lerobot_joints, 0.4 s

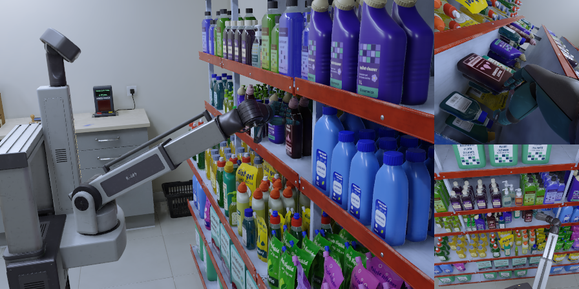R joints 27 118 185 68 -75 -138, 759 -153 485, 97 2 -25, -2 100 0, 61, tips 15 8 122, 21 84 123, 4 84 123, -12 85 120, -28 86 105. Torso joints 513. Base. Camera 167 -1565 832, 21 94 -27, 97 -23 -4
{"j1.pos": 27.1, "j2.pos": 118.0, "j3.pos": 184.6, "j4.pos": 67.8, "j5.pos": -75.2, "j6.pos": -137.6, "grip.pos": 66, "thumb_x.pos": 15.0, "thumb_y.pos": 8.0, "thumb_z.pos": 121.9, "index_x.pos": 21.2, "index_y.pos": 83.9, "index_z.pos": 123.1, "middle_x.pos": 4.0, "middle_y.pos": 84.5, "middle_z.pos": 122.6, "ring_x.pos": -12.3, "ring_y.pos": 85.0, "ring_z.pos": 119.5, "little_x.pos": -28.2, "little_y.pos": 85.8, "little_z.pos": 104.9, "t1.pos": 513.1, "forward.pos": 0.0, "left.pos": 0.0, "turn_left.pos": 0.0}

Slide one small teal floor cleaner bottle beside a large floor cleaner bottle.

{"j1.pos": 27.5, "j2.pos": 117.6, "j3.pos": 214.6, "j4.pos": 66.0, "j5.pos": -77.0, "j6.pos": -135.4, "grip.pos": 54, "thumb_x.pos": 15.1, "thumb_y.pos": 14.1, "thumb_z.pos": 121.9, "index_x.pos": 21.2, "index_y.pos": 78.7, "index_z.pos": 123.0, "middle_x.pos": 4.0, "middle_y.pos": 78.9, "middle_z.pos": 122.6, "ring_x.pos": -12.3, "ring_y.pos": 79.3, "ring_z.pos": 119.5, "little_x.pos": -27.8, "little_y.pos": 80.3, "little_z.pos": 106.4, "t1.pos": 513.1, "forward.pos": 0.2, "left.pos": 0.1, "turn_left.pos": 0.0}
